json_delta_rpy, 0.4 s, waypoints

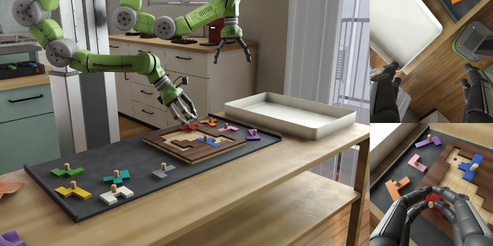R 455 -5 64, 56 25 -79, 32 -94 -7, 0, tips 18 -5 146, 18 8 146, -18 12 147, -18 -13 147. L 400 408 216, 9 -7 -99, -85 -52 -4, 126, tips 18 74 147, 18 -74 147, -18 -74 147, -18 74 147. Base. Camera 1186 -1064 484, -55 77 -32, 82 58 -2

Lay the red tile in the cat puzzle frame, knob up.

{"right": {"position": {"x": 0.9, "y": 4.3, "z": -5.4}, "rotation": {"roll": -3.7, "pitch": 1.2, "yaw": -0.1}, "thumb": {"thumb_x": 0.0, "thumb_y": 3.1, "thumb_z": -0.8}, "index": {"index_x": 0.0, "index_y": -3.1, "index_z": -1.1}, "middle": {"middle_x": 0.0, "middle_y": -6.8, "middle_z": -2.6}, "ring": {"ring_x": 0.0, "ring_y": 6.5, "ring_z": -2.1}}, "left": {"position": {"x": 0.0, "y": -0.1, "z": 0.1}}, "base": {"forward": -0.1, "left": -0.1, "turn_left": 0.0}}
